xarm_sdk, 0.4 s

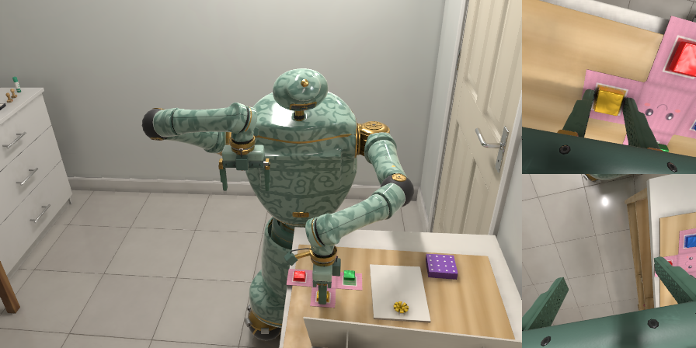R 453 -143 236, 0 0 -100, 0 100 0, 110. L 654 73 25, 1 1 -100, -100 6 -1, 38. Base. Camera 1632 53 1005, -85 -11 -52, -9 99 -5
right.set_servo_cartesian([452.8, -143.3, 236.3, -180.0, -0.1, -180.0])
right.set_gripper_position(850)
left.set_servo_cartesian([654.5, 73.3, 25.5, -179.5, 0.3, -93.3])
left.set_gripper_position(295)
base.move(0.0, 0.0, 0.0)

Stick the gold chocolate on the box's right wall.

right.set_servo_cartesian([452.7, -143.2, 236.4, -180.0, -0.1, -180.0])
left.set_servo_cartesian([655.1, 73.3, 38.3, -179.6, 0.3, -93.3])
left.set_gripper_position(102)
base.move(0.0, -0.2, 0.0)
